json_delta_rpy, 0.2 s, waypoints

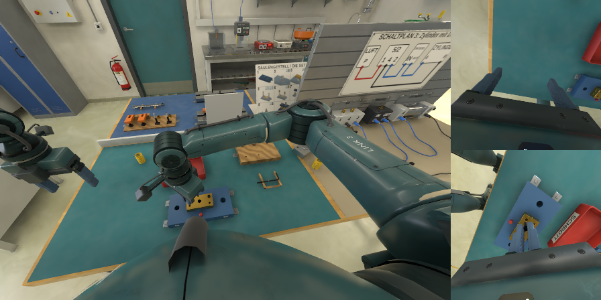R 342 60 96, 0 0 -100, 70 71 0, 9. L 410 369 151, 0 0 -100, 0 -100 0, 95. Base. Head -10 45. Camera 109 -14 520, 70 -12 -71, -17 -99 0

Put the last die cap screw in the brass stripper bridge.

{"right": {"position": {"x": 1.0, "y": -0.2, "z": -4.0}, "rotation": {"roll": 0.0, "pitch": 0.0, "yaw": -0.1}, "grip": 0.00}, "left": {"position": {"x": 0.1, "y": -0.2, "z": 0.2}, "rotation": {"roll": -0.1, "pitch": 0.1, "yaw": 0.0}}, "base": {"forward": 0.0, "left": 0.1, "turn_left": 0.0}}
